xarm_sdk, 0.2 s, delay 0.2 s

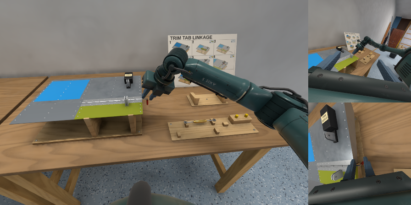R 549 -18 118, 33 41 -85, 8 -91 -41, 24. L 297 298 316, 57 -82 -7, -82 -58 1, 110. Base. Head -5 40. Camera 114 -7 448, 76 -7 -64, -9 -100 0
right.set_servo_cartesian([549.1, -18.1, 118.5, -154.4, -19.5, -4.3])
right.set_gripper_position(183)
left.set_servo_cartesian([297.3, 298.0, 315.7, 170.4, -86.0, -45.3])
left.set_gripper_position(850)
base.move(0.0, 0.0, 0.0)
head.move(-4.9, 39.9)

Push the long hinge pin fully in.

right.set_servo_cartesian([536.4, -13.5, 122.0, -153.8, -20.4, -4.2])
left.set_servo_cartesian([297.2, 297.9, 315.8, 170.4, -86.0, -45.3])
base.move(0.0, -0.2, 0.0)
